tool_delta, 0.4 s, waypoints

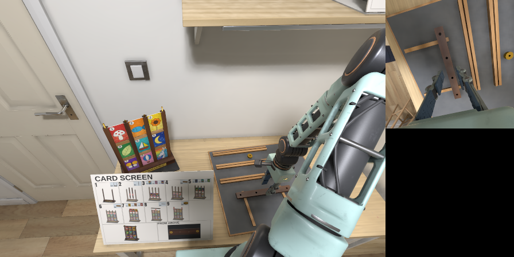R 322 753 379, 0 100 1, -15 -1 99, 38. Base. Camera 830, 0 72 69, 100 0 0

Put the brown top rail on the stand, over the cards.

R501501543501500501500 B500500500
